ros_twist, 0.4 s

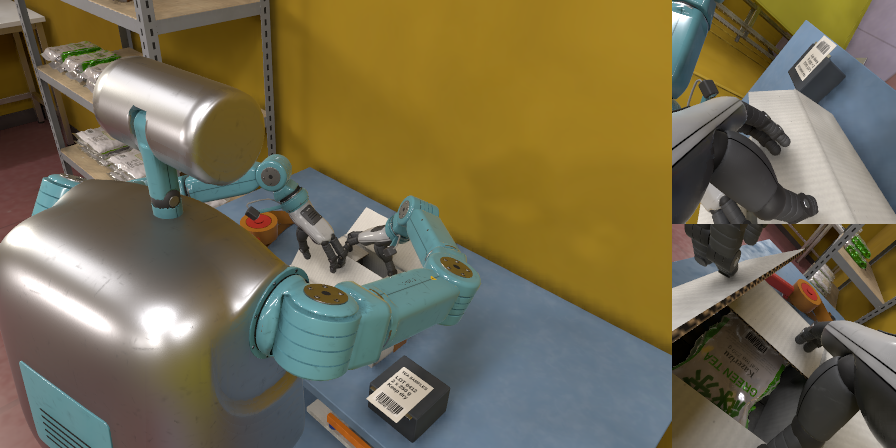R 576 -39 888, 0 0 -100, 22 98 0, 96, tips 15 -33 109, 21 127 110, 4 127 111. L 465 30 953, 17 -4 -99, 5 100 -3, 60, tips 15 -9 125, 21 -84 126, 5 -84 125. Base. Camera -338 -513 1707, 70 44 -56, 54 -84 2

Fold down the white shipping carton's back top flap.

right_twist: {linear: {x: 0.000, y: 0.000, z: 0.000}, angular: {x: 0.00, y: 0.00, z: 0.00}}
right_gripper: {position: 0.096}
right_thumb: {thumb_x: 0.000, thumb_y: 0.000, thumb_z: 0.000}
right_index: {index_x: 0.000, index_y: 0.000, index_z: 0.000}
right_middle: {middle_x: 0.000, middle_y: 0.000, middle_z: 0.000}
left_twist: {linear: {x: 0.052, y: -0.012, z: -0.095}, angular: {x: 0.00, y: 0.00, z: 0.00}}
left_gripper: {position: 0.061}
left_thumb: {thumb_x: 0.000, thumb_y: 0.000, thumb_z: 0.000}
left_index: {index_x: 0.000, index_y: 0.000, index_z: 0.000}
left_middle: {middle_x: -0.002, middle_y: 0.000, middle_z: 0.001}
cmd_vel: {linear: {x: 0.000, y: 0.000}, angular: {z: 0.000}}
